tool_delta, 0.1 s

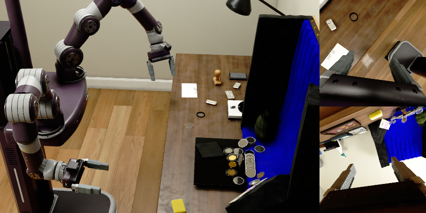R -210 1104 1124, 98 8 -16, 17 -11 98, 94. L 4 1137 1833, 19 90 -39, -91 1 -41, 94. Camera 1285, -1 58 81, 100 1 0

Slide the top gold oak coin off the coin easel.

R521499501 L490500518500500500500
